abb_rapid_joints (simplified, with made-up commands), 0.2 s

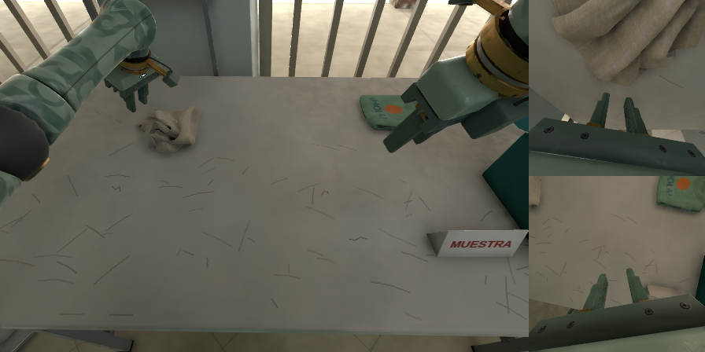R joints 140 55 -100 130 -109 95 24, 463 -189 197, 32 12 -94, 37 -93 1, 34. L joints 95 16 -59 40 75 -115 -65, 745 314 64, 21 36 -91, -88 48 -1, 27. Torso joints 187. Base. Head 0 50. Camera 214 0 414, 64 0 -77, 0 -100 0
T_ROB_R: MoveAbsJ [139.6,55.2,-100.1,129.9,-109.1,95.4,24.0], v10, fine, tool0;
T_ROB_R: g_MoveTo 34.0;
T_ROB_L: MoveAbsJ [94.9,16.5,-58.6,40.4,75.5,-114.8,-65.0], v10, fine, tool0;
T_ROB_L: g_MoveTo 26.8;
Set_torso [187.1];
Set_base [0.0,0.0,0.0];
Set_head [0.0,49.9];

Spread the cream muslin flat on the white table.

T_ROB_L: MoveAbsJ [93.9,16.5,-58.9,40.0,74.3,-112.6,-65.8], v80, fine, tool0;
Set_base [0.0,0.2,0.0];
Set_head [0.1,49.8];
